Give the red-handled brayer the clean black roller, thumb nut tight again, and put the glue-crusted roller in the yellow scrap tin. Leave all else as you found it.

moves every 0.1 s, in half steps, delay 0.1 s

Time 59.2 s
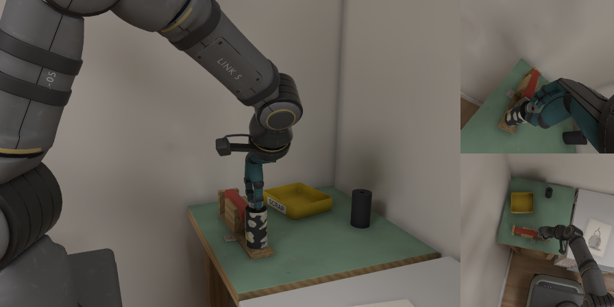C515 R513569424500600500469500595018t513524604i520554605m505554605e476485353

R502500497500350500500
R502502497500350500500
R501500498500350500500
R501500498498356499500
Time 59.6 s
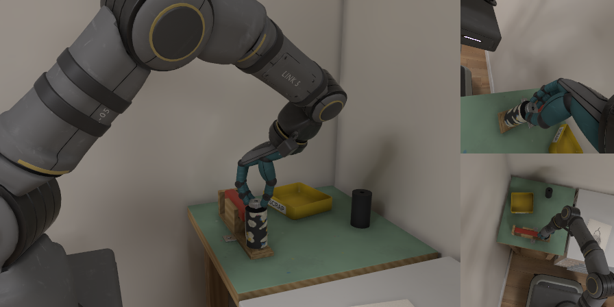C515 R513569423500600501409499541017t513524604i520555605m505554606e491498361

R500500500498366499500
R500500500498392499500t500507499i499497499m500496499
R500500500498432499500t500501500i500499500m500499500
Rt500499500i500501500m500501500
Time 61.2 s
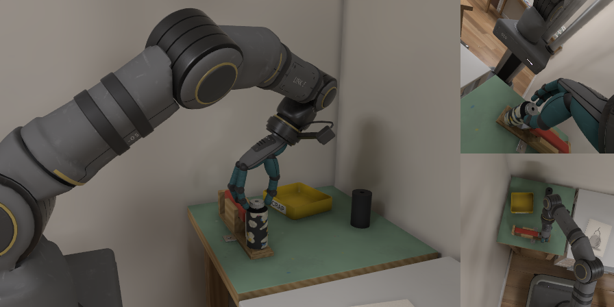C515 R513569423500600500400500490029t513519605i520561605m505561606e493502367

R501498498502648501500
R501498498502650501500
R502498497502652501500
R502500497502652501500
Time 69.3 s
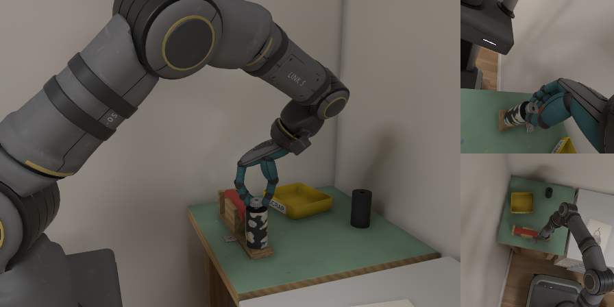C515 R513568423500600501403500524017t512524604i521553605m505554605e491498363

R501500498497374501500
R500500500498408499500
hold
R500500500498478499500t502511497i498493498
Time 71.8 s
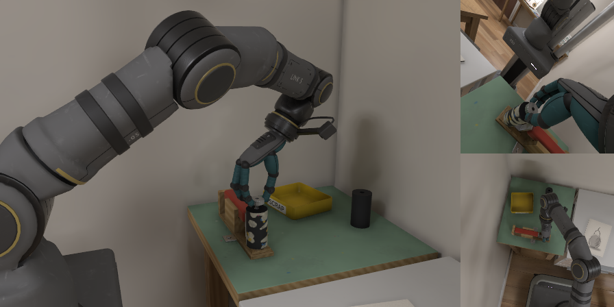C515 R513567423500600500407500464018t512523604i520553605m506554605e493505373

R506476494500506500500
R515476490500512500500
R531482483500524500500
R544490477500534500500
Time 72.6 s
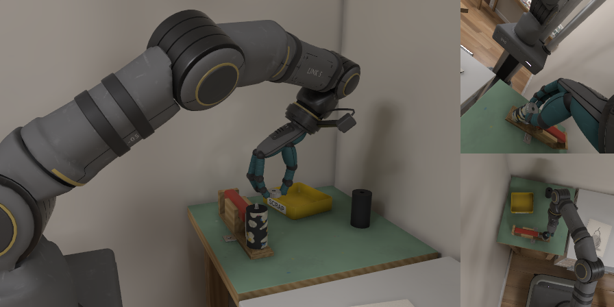C515 R522563419500600500401500490018t512523604i520553605m506554605e495506368

R547516475500546500500
R541524478501548498500
R533536483501546498500
R524550486500548500500
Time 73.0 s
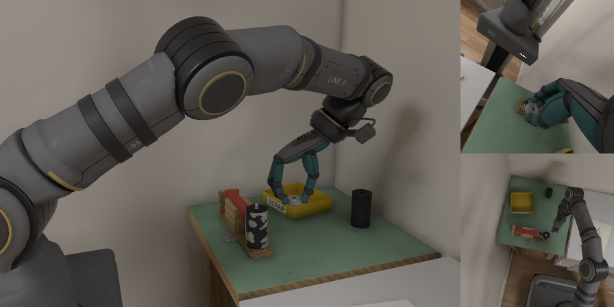C515 R529566415500600500401500516018t512523604i520553605m506554605e497507364

R515564490502546501500
R508576495500546500500t502511497m499497499
R504582498500546500500t502512497i499493498m499496499
R501582498500544500500t502514496i499492498m499495498
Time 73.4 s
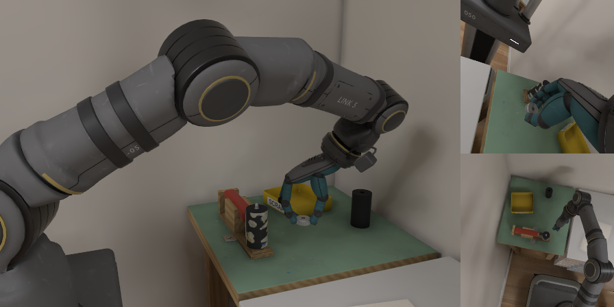C515 R532576414500600500408500540018t512523604i520553605m505554605e498508360

R500570500501538498500
R499556497501528498500
R499542497
R499532497t502510497i499494498m500496499
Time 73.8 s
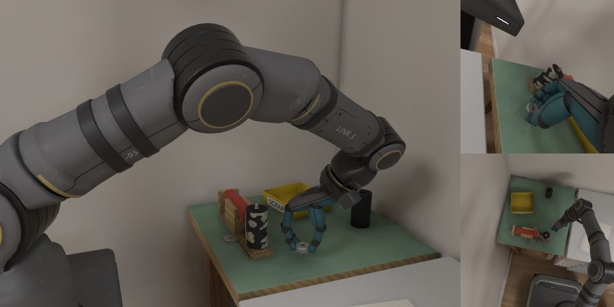C515 R532587414500600500418500558017t513523604i520554606m505554605e499509357

R500520500t501503499i500498499m500499499
Rt500499500i500501500m500501500
R500502500t500499500i500501500
Rt500498500i500502500m500502500
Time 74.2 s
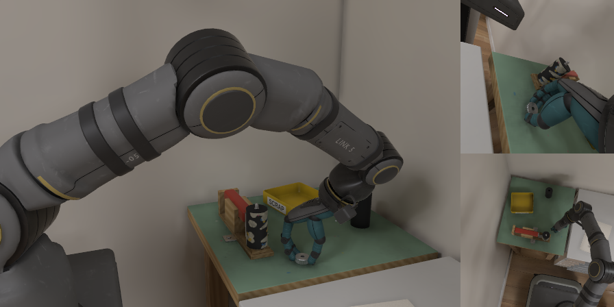C515 R532591414500600500419500559020t513522604i521554605m505554605e500510357

Rt500498500i500503500m500503500
Rt500496500i500505500m500504500
Rt500497500i500505500
Rt500499500i500504500
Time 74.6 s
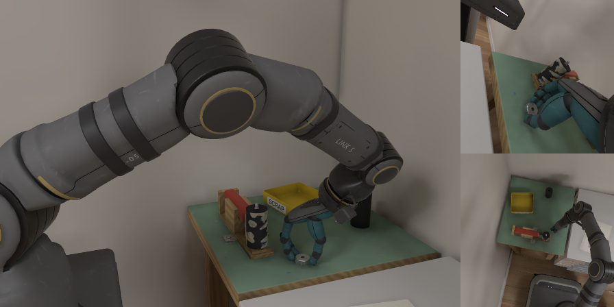C515 R532591414500600500419500559026t513519604i521558605m505558605e500510357

hold
Ri499500500
Ri500499500
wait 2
R501480498500504500500t500495500i500506500m500506500
R501458498500508500500t500492500i500509500m500510500
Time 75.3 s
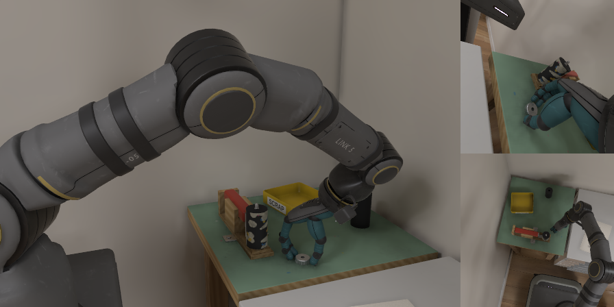C515 R532591414500600500419500559030t513518604i520560605m505560605e499510357

R500428500500520500500t500492500
R500410500502532501500
R500400500500544500500
R496400500501548503500
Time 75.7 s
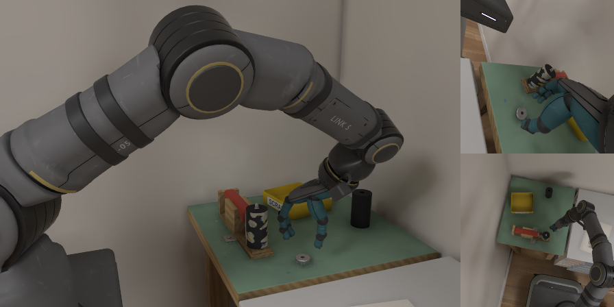C515 R532578414501600500429500570045t512510604i520568605m505569605e495502354

R488412505499550502500
R478426510499550502500
R468446516500550500500
R457462521500550500500
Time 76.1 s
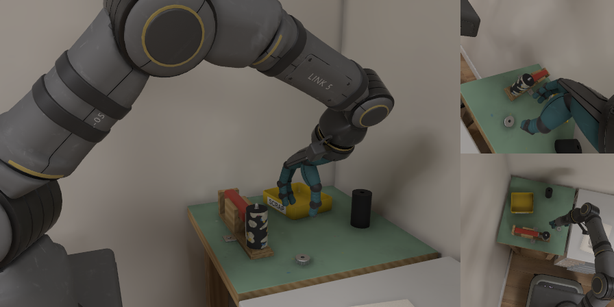C515 R529565415500600499451501587046t513510604i520568605m505569605e485491352

R448478525502550501500
R442488528502550501500
R440496527500550500500
R445502526500548500500
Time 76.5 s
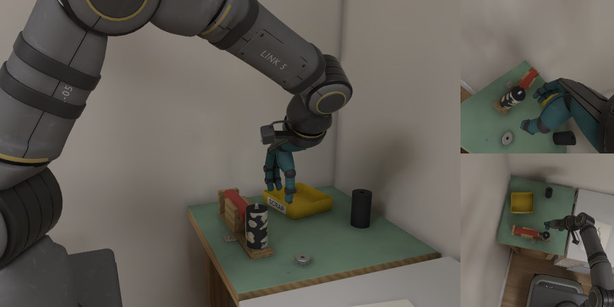C515 R521562420500600500477500597046t513510604i520568605m505569605e473483352

R453514521500544500500
R462526517500536500500
R475540511500526500500
R485550505500518500500
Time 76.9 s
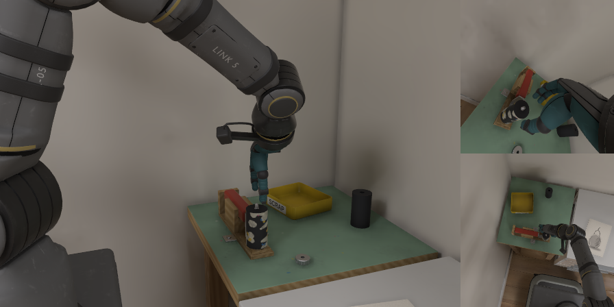C515 R514566423500600500498500600046t513510604i520568605m505569605e465479354

R495552501500514500500
R498548499500512500500
R500532500
R500518500
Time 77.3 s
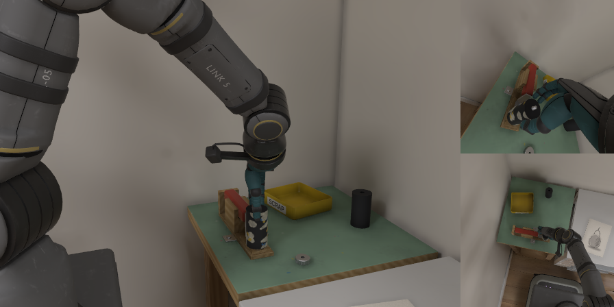C515 R513574423500600500506500600046t513510604i520568605m505569605e468481354

hold
R501502498
hold
hold
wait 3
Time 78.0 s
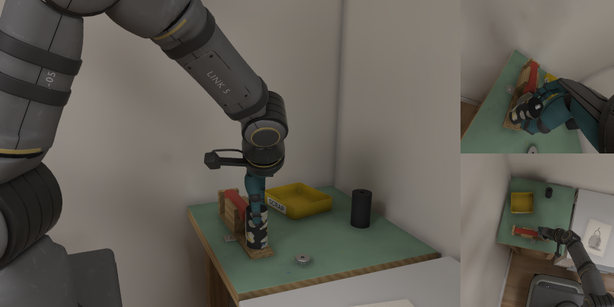C515 R513574423500600500506500600046t513510604i520568605m505569605e469481353

Rt500505500i500495500m501495500
hold
Rt500501500i500499500m500498500
R502500501t500505500i499498500m500499500
Rt500501500i500497500m500498500
Rt500504500i500495500m500495500
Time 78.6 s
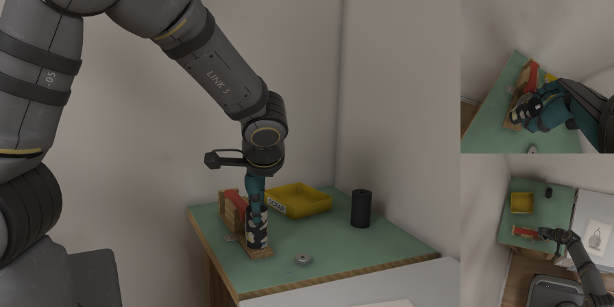C515 R513574423500600500506500600037t513515604i520564605m505565605e469481354

Rt500504500i500495500
Ri500497500m500495500
Rt500501500i500499500m500499500
Rt500505499i499497499m500498499
Rt501510498i499495499m500497499
Rt501511498i499494499m500496499
R501490498t501511498i500493499m500494499
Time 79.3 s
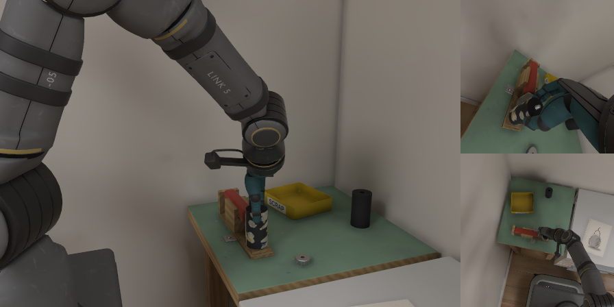C515 R513575423500600500506500600031t513517604i520561605m506561605e469481354

R501476498
R501454498
R501434498i499494499
R501416498
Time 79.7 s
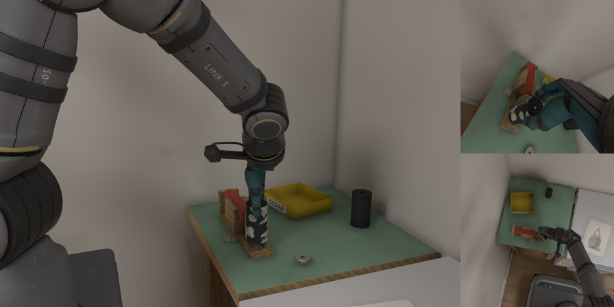C515 R513571423500600500506500600031t513517604i521560605m506561605e467480354

R501406498
R502402501
R503402506
R513418526502506501500
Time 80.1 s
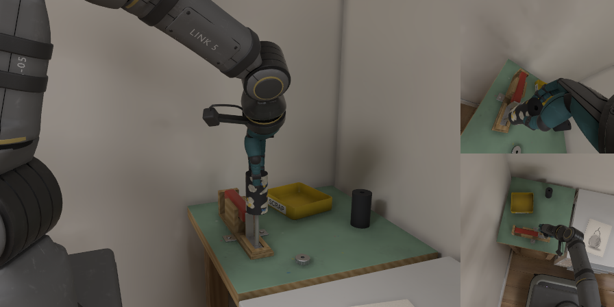C515 R513554424501600500506500600031t513517604i520560605m506560605e456477355

R529444554502516501500
R544472584500526500500
R557492608500532500500
R563504625500536500500
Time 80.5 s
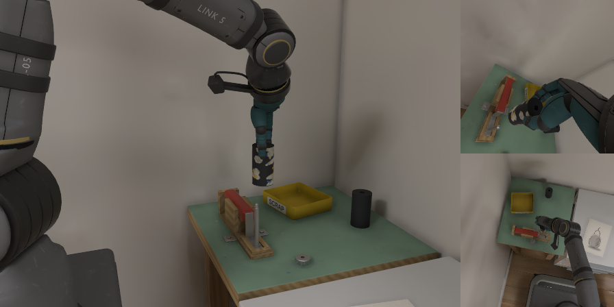C515 R518547434500600499517501599031t513517604i520560605m506560605e462478357

R566510632502538501500
R565512634503540499500
R563514630501540498500
R557516620502540497500
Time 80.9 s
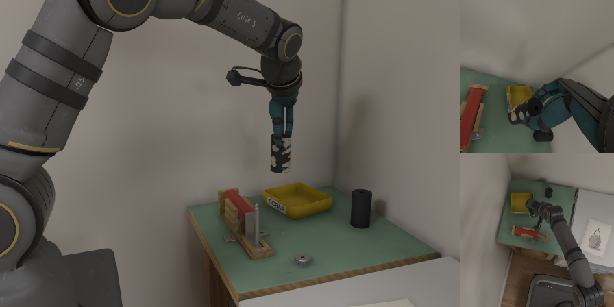C515 R527548452499600499535501594031t513517604i520560605m506560605e472484365

R550522604501536498500
R543536585501530498500
R534560569
R526574550
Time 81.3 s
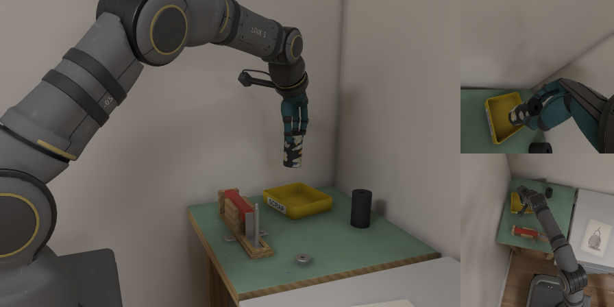C515 R536554470499600500553501585031t513517604i520560605m506560605e479497383

R515574530
R509556512
R502532504501500498500
hold
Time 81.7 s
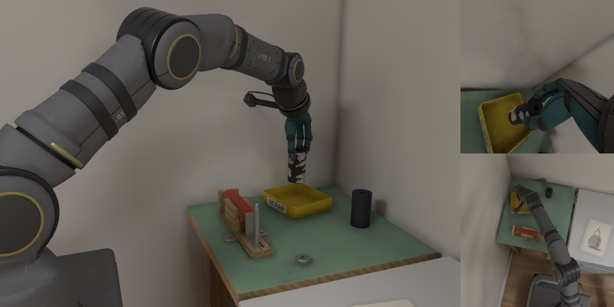C515 R538564474499600500554501584031t513517604i520560605m506560605e481503388

hold
hold
hold
R501520494
R500540493
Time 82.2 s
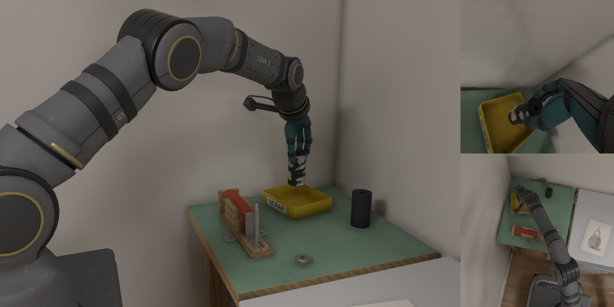C515 R537564475500600500554500584031t513517604i520560605m506560605e481503388

R501556491
R500554493
R501548494
R500538496t500508498i500496499m499496498
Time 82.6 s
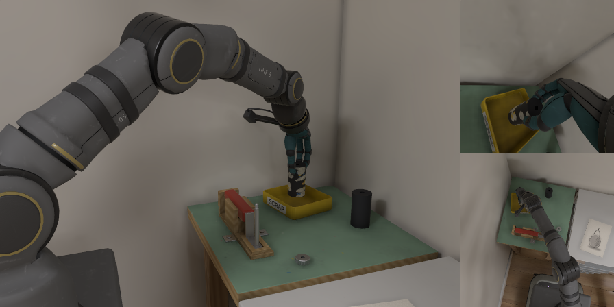C515 R537573474500600500554500584031t513517604i520560605m506560605e483504388

R500526496t500503500i500499500m500499500
Rt500499500i500501500m500501500
R501502498t500499500i500502500m500502500
Rt500498500i500502500m500502500
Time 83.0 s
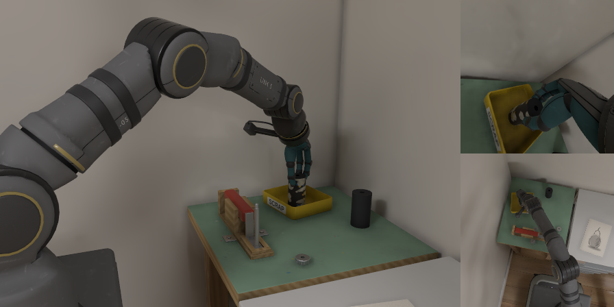C515 R537577473500600500554500584033t513516605i520561606m506561606e483505389

Ri500502500m500502500
hold
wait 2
R501486498t500495500i500506500m500506500
R501474498i500505500m500505500
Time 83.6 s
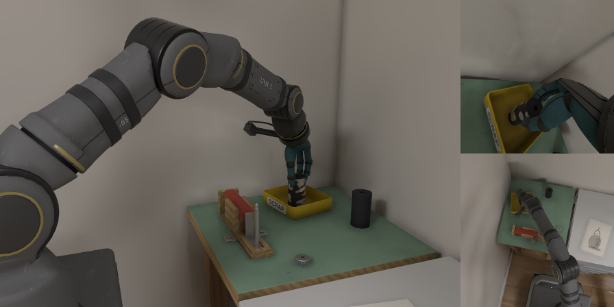C515 R538577473500600500554500584037t513514605i520563606m506564605e483505389

R501454498t500497500
R502440497
R511434490500502500500
R525436478500506500500
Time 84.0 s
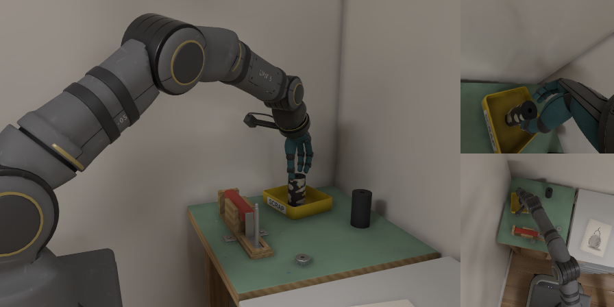C515 R538570473500600500554500584046t512510605i520568606m506568605e482503387

R552456454500512500500
R577476432500520500500
R598490416500524500500
R607496410500526500500
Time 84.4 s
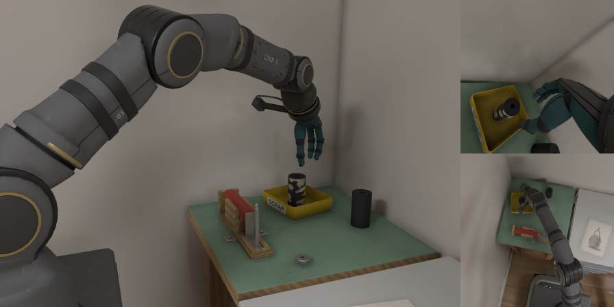C515 R546563466500600500559500580046t512510605i520568606m506568605e484502384

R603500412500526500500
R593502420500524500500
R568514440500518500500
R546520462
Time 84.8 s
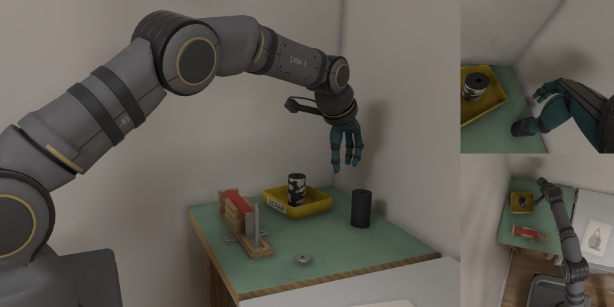C515 R562563453500600500570500571046t512510605i520568606m506568605e488505381

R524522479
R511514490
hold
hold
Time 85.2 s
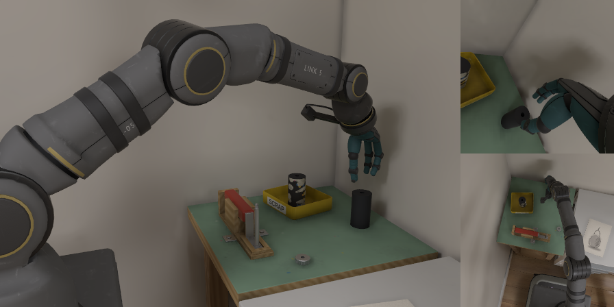C515 R566566450500600500572500569046t512510605i520568606m506568605e490506380

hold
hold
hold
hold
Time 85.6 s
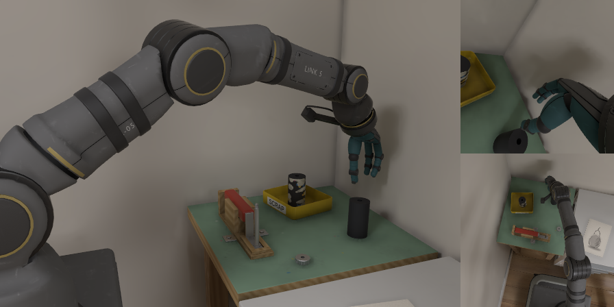C515 R566567450500600500572500569046t512510605i520568606m506568605e490506380

hold
hold
R495494485
R489488471
R483488450500504500500
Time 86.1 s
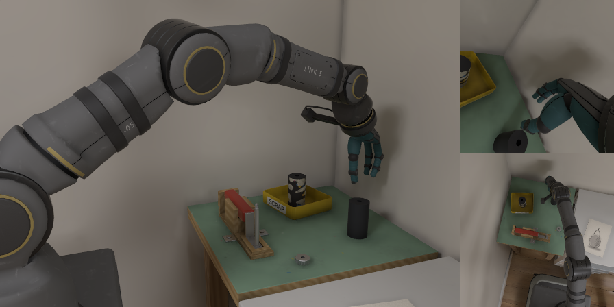C515 R566566448500600500572500569046t512510605i520568606m506568605e489504379

R480494439500506500500
R480504444500508500500
R484508456
R490508473500504500500
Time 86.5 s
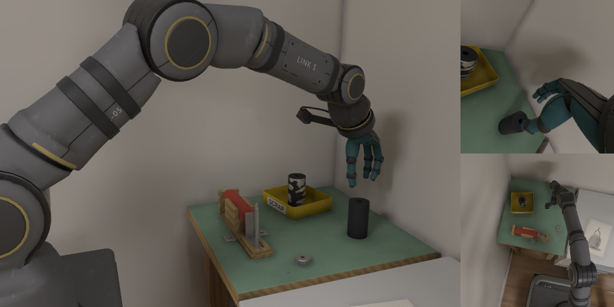C515 R563566440500600500574500567046t512510605i520568606m506568605e486497373

hold
R500502493
hold
hold
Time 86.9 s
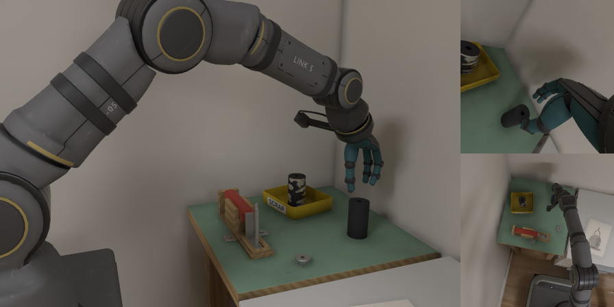C515 R562567438500600500575500566046t512510605i520568606m506568605e485496373

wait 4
R498516499
R498534499
R498548499
R500552500t500503500i500497500m500497500
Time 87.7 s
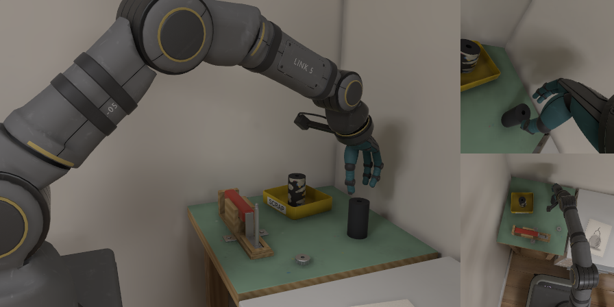C515 R562570438500600500575500566046t512510605i520568606m506568605e486497373

R501546498t500505500i499498500m500498500
R501538498t500502500m500498500
Ri500499500
R501512498
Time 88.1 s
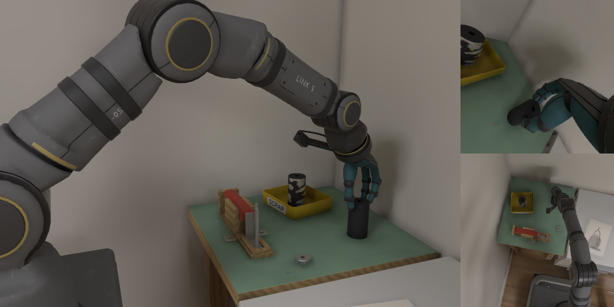C515 R562577438500600500575500566040t513513605i520566606m506566606e488499374

hold
Rt500502500i500497500m500497500
Rt500505500i500494500m500495500
Rm500494500
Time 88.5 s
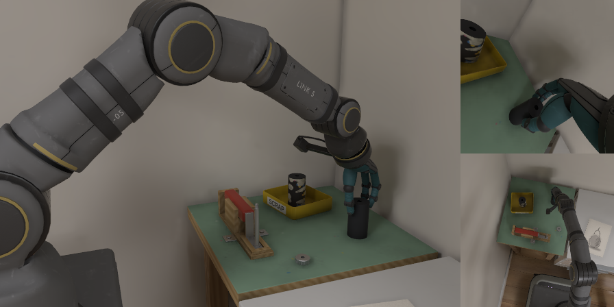C515 R562578438500600500575500566038t513513605i520565606m506565605e488500374

Rt500505500i500494500m500494500
Rt500499500i500499500m500494500
Rt500503499i499498499m500498499
Rt501508499i499496499m500498499
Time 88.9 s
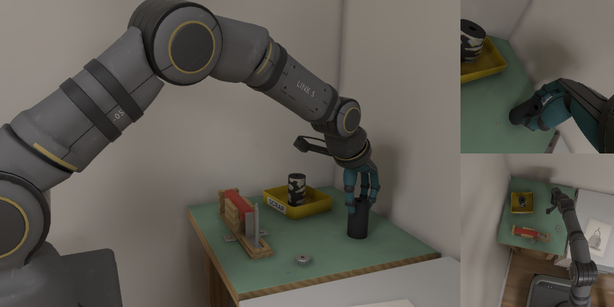C515 R562578438500600500575500566033t512515605i520560606m506560606e488500374

Rt501512498i499495499m500498498
Rt501509499i500496500
Rt500509499i500495499m500496499
hold
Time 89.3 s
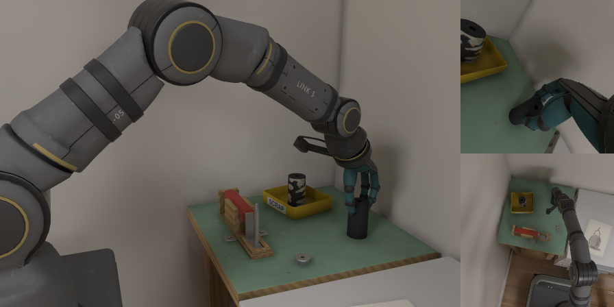C515 R562578438500600500575500566031t513517604i520560606m506561605e488500374

hold
Rt501509498
Rt501510498
hold
R498488499i499495499
R500470500
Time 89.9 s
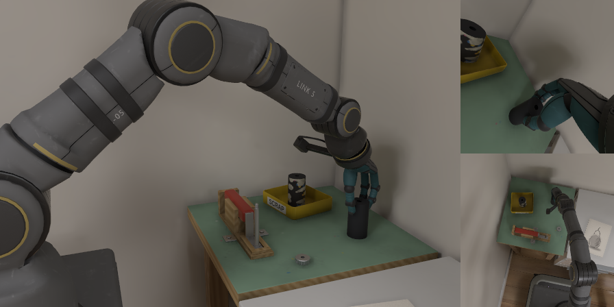C515 R562578438500600500575500566031t512517604i520560605m506560605e488500374

R501442498t501510498m500495498
R501414498i499494499
R493390496t501511498
R481376493
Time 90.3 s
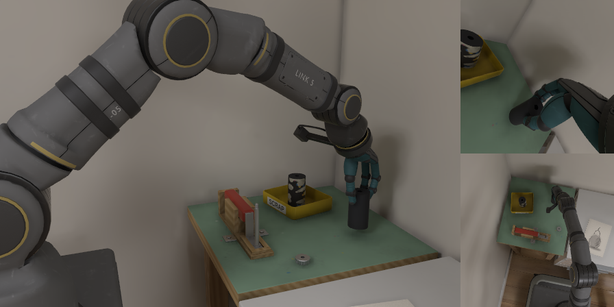C515 R562569438500600500575500566031t512517604i520560605m506560605e485496373

R458386489499494502500
R434412482499482502500
R409448474499468502500
R388478469500460500500
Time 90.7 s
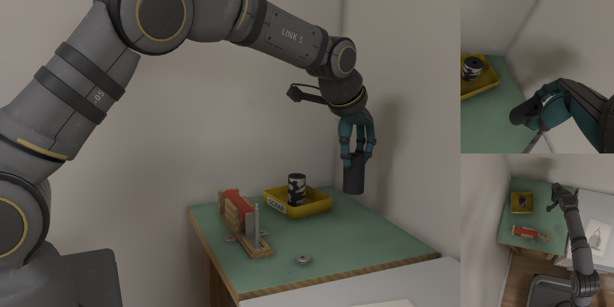C515 R555552437500600500572500570030t512517604i520560605m506560605e477488367

R374496465500458500500
R365506465500456500500
R370508465499460502500
R387510468499466502500
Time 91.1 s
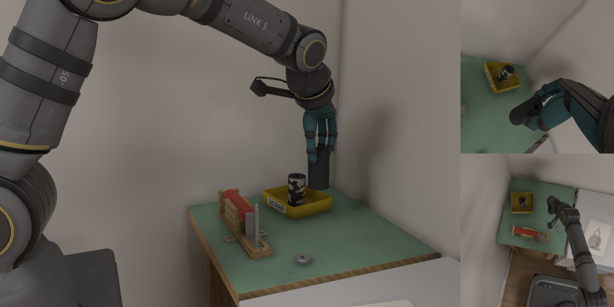C515 R536551431501600500554499584030t512517604i520560605m506560605e465480359

R409510474499476502500
R431510480
R453508486
R473506491
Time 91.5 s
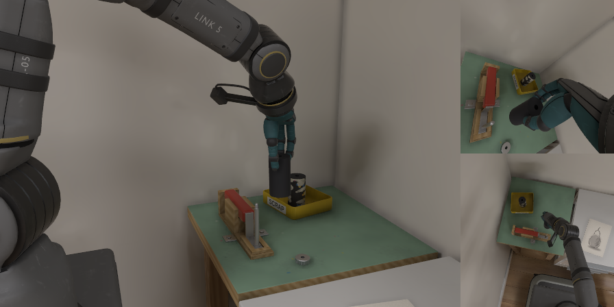C515 R521553427501600500543500590030t512517604i520560605m506560605e454477357

R487502495
hold
hold
hold
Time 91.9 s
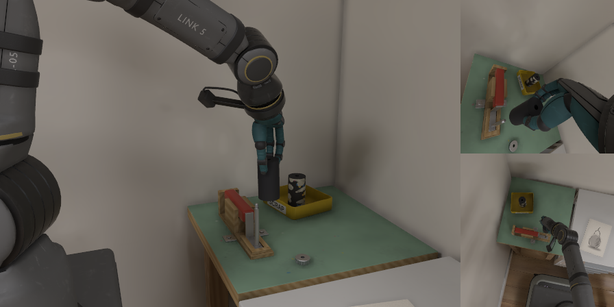C515 R518553427500600500542500591030t512517604i520560605m506560605e453476357

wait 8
R492500493
R483500490
R474500485
R472498484
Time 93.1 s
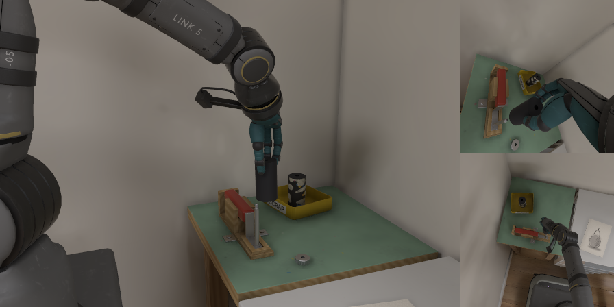C515 R516553425500600500542500591030t512517604i520560605m506560605e450476357

R477498484
R484500488
R491502492
R497506498
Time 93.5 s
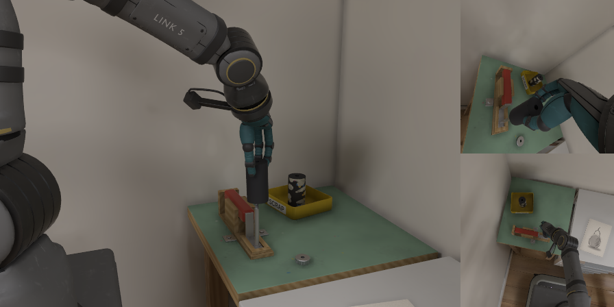C515 R513553423500600500542500591030t512517604i520560605m506560605e445475357

R500508500
R501512498
R501514498
R501516498
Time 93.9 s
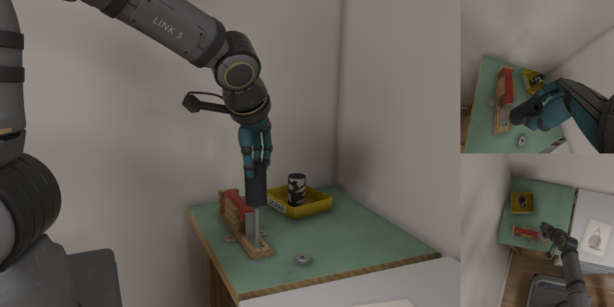C515 R512555423500600500542500591030t512517604i520560605m506560605e446475357

R501516498
R501512498
R503508499
R503504499
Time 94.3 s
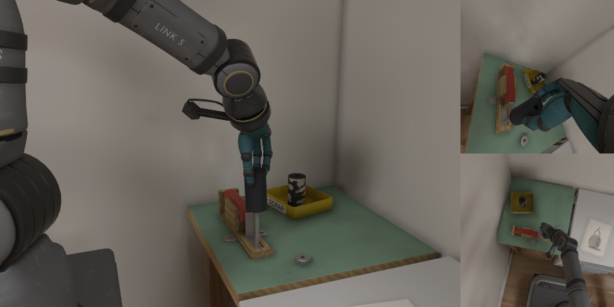C515 R512557423500600500542500591030t512517604i520560605m506560605e447476357

hold
hold
hold
R503516499502500504500
R505534499502500508500
